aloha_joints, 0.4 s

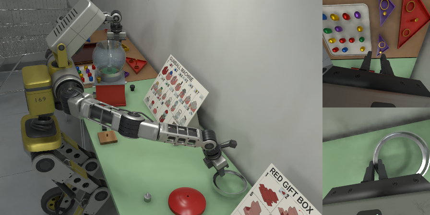R joints 97 59 -116 43 -63 56 -25, 567 -576 45, 41 1 -91, 5 -100 1, 11. L joints 128 72 -119 89 -79 98 -90, 420 446 166, 0 0 -100, 97 -26 0, 26. Torso joints 320. Base. Camera -103 -1436 1024, 34 77 -54, 93 -38 5
[2.242, 1.261, -2.084, 1.561, -1.382, 1.706, -1.568, 0.24, 1.687, 1.035, -2.022, 0.754, -1.103, 0.978, -0.439, 0.10, 0.320, 0.000, 0.000, 0.000]

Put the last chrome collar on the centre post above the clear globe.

[2.243, 1.260, -2.083, 1.560, -1.381, 1.709, -1.569, 0.24, 1.994, 1.147, -2.122, 1.191, -1.324, 1.145, -0.339, 0.00, 0.319, 0.000, 0.000, 0.000]
